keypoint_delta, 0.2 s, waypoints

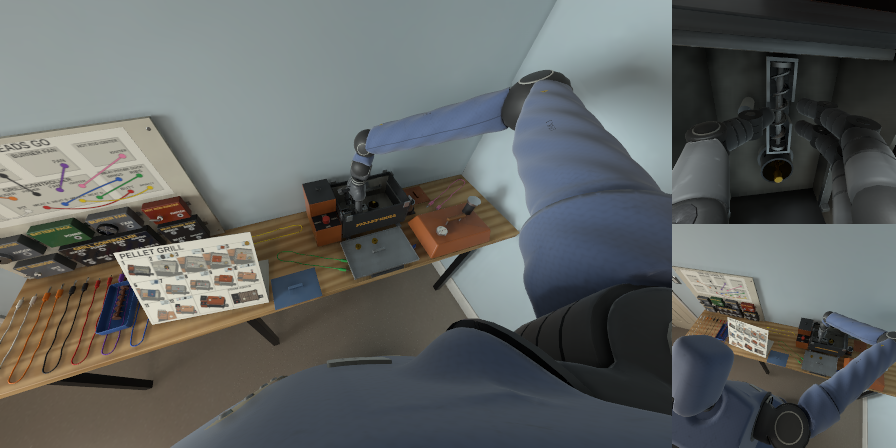R 78 790 724, -5 99 14, -30 -15 94, 26, tips 0 -23 175, 15 25 178, -15 25 178. Base. Head -14 52. Camera 851, 0 79 62, 100 0 0

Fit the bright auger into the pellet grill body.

R502470496501501499498499508t500495501i500500500m500499500 B500500500
